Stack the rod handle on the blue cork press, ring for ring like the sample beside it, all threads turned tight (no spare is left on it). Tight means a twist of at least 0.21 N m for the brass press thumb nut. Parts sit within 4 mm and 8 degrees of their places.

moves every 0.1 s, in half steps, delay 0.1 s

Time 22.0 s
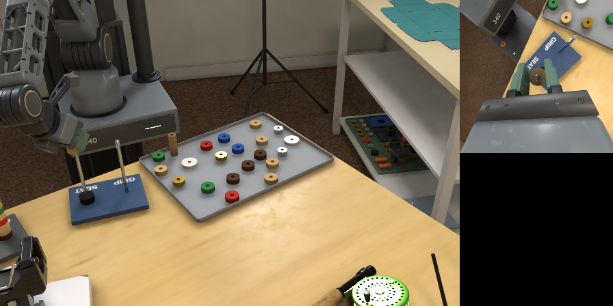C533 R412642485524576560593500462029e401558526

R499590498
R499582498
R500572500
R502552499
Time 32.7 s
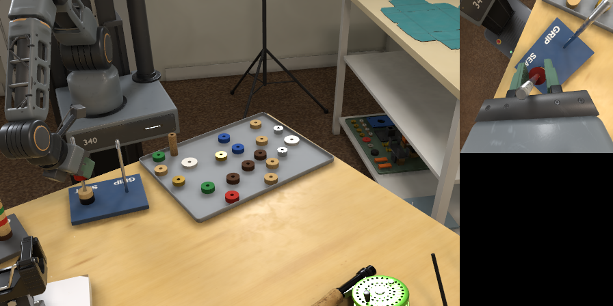C533 R412659485525576560593500462029e400565518

R500530500500500500513
R499514498
hold
hold
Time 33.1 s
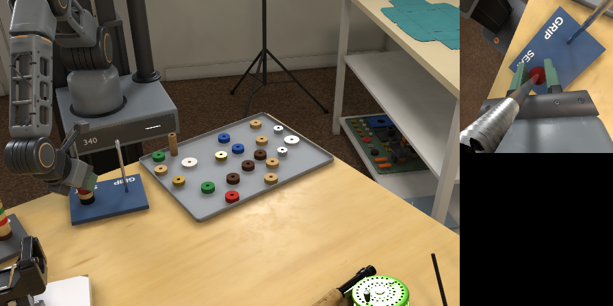C533 R412667485525576560593500462029e400568514

hold
hold
hold
hold
R500478500
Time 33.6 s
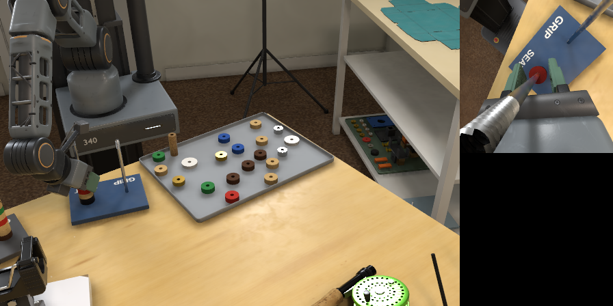C533 R411667484525576560593500462042e400568514

R501452502
R501424502
R500404500
R500394500
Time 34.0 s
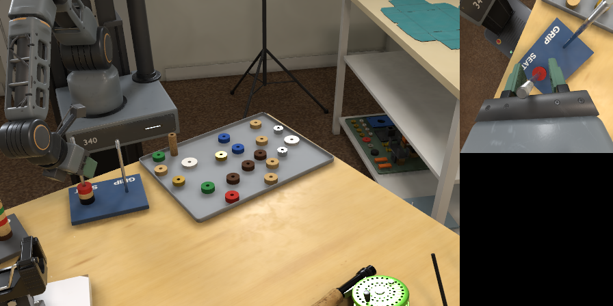C533 R412655484525576560593500462042e401563519

R501392502
R513396502
R529404507
R558432513
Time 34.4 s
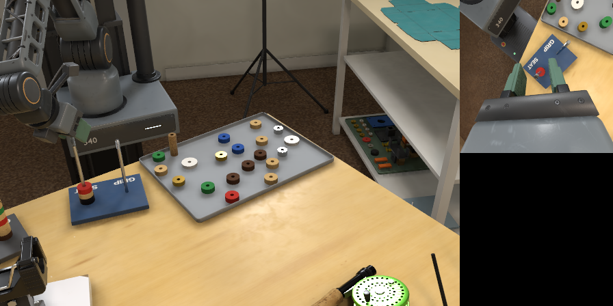C533 R413632485525577560593500462042e401555530

R588462520
R602488521
R605506522
R602522521
